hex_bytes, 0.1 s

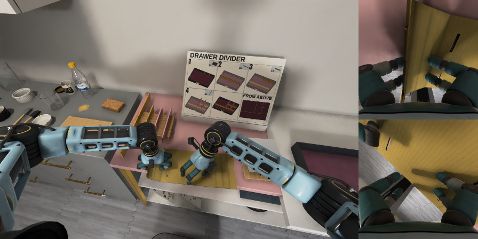R 56 593 238, -29 93 -21, 76 36 54, 65, tips 19 -41 125, 19 41 125, -19 41 125, -19 -40 125. L -96 620 284, 3 100 0, 100 -3 5, 28, tips 19 23 109, 19 -21 109, -19 -23 110, -19 21 109. Base. Head 10 49. Camera 619, 0 75 66, 100 0 0

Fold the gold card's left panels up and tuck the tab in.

7FC8027FF80080080049A80080080080080080080080080080080080080A7FC7F08C37D5779C1A800800800800800800800800800800800800800800800800800
